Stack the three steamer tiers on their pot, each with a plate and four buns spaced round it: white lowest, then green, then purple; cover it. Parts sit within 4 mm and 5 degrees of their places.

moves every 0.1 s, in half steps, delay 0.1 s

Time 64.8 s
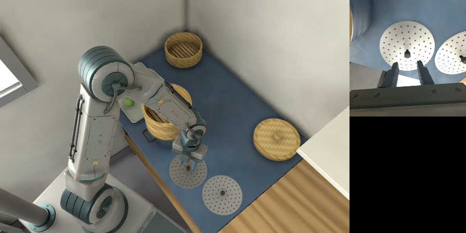C559 R499745343492598482590500457038e458613345

hold
hold
R501512501
R501526501
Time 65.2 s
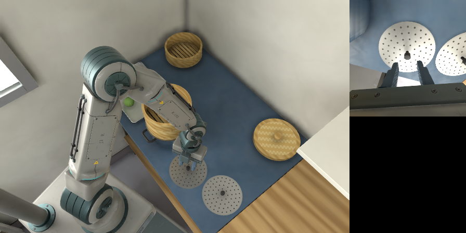C559 R499746343492598482590500456038e459614346

R501538501
R500544500
R500538500
R500526500
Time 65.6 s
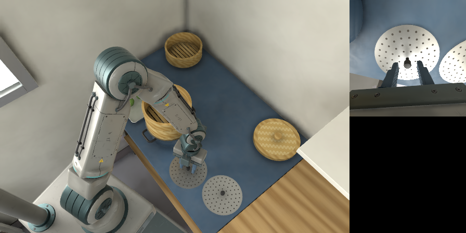C559 R499755343492598482590500456038e464618350

R500512500
hold
R500500500
R500500500500500500462
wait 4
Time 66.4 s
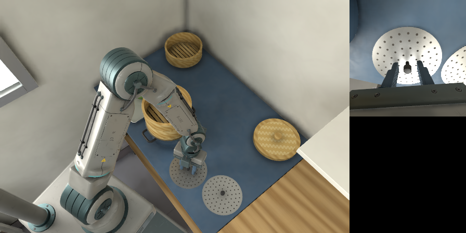C559 R499757343492598482590500456038e466621351

hold
hold
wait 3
R500484500
R500466500
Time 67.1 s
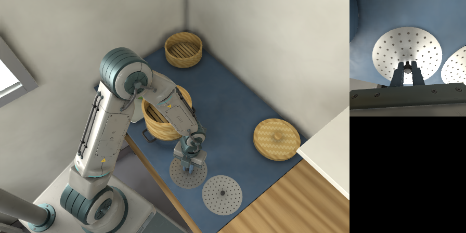C559 R499757343492598482590499456015e466621351

R499440499e458464478
R499420499e445454466
R499404501
R500398500
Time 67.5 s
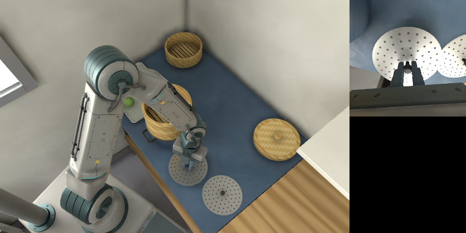C559 R499745343492598482590500457015e458613346

R500398497
R501398496
R503398494
R501398496
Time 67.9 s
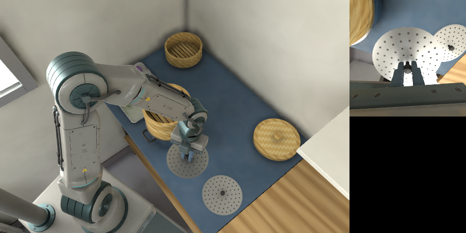C559 R499723343492598482590499456015e446603331

R495404512
R487416535
R476442562
R467468584
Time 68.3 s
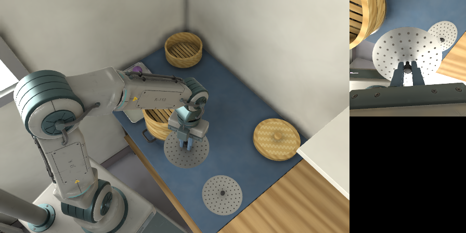C559 R498702345492598482590499456015e439599316

R465488595
R463498597
R462500598
R462500595
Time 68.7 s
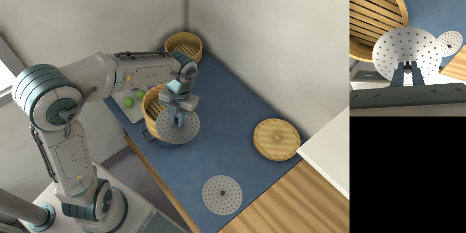C559 R491698364492598481590499456015e438600323

R464504589
R468508579e490518553
R480514555
R489518530
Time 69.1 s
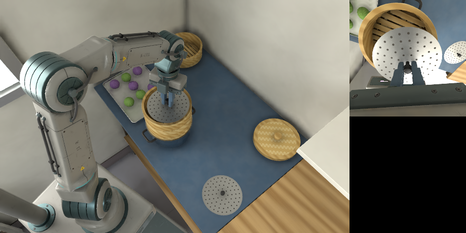C559 R483699384492598481590499456015e437603334

R496514510
hold
hold
hold
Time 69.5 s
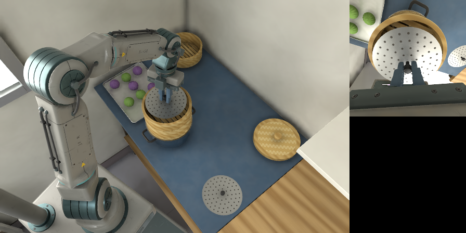C559 R481702388492598482590499456015e436605338

hold
R500518500
R501540499
R501560499
R501566499
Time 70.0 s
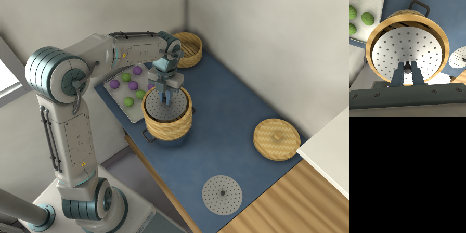C559 R481706388492598482590499456015e437606340

R500556500
R501538501
R500520500
R500508500500500500517
